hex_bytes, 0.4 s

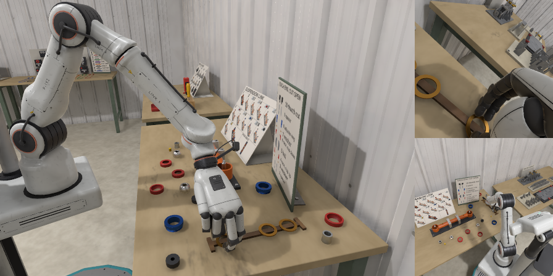R 36 520 559, 0 100 0, 38 0 -93, 28, tips 21 43 176, 33 90 178, 9 94 179, -14 58 86, -30 57 78. Base. Camera 549, -1 38 93, 100 3 0

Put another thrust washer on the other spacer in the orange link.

81579B6B98058027CCE8980B82D7F37FF7EE7F67F77DE7FA7F580F7CC7FB80E7E8800800800
